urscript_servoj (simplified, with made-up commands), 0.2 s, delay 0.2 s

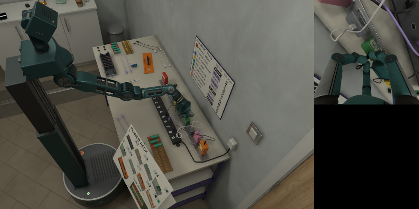R joints 11 53 39 -40 -54 -109, 726 -187 94, 31 -8 -95, -42 88 -21, 5, tips 0 -8 136, 13 8 153, -8 5 136. Torso joints 704. Base. Camera 204 -963 1298, 23 59 -77, 94 -35 1
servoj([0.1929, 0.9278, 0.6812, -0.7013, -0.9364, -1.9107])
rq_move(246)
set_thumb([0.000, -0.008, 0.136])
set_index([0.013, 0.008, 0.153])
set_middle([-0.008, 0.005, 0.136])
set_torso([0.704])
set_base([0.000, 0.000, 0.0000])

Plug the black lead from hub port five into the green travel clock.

servoj([0.1932, 0.9434, 0.6035, -0.7255, -0.9022, -1.8728])
rq_move(255)
set_thumb([0.000, 0.001, 0.130])
set_index([0.013, 0.007, 0.153])
set_middle([0.004, -0.002, 0.127])
set_base([0.000, 0.000, 0.0002])
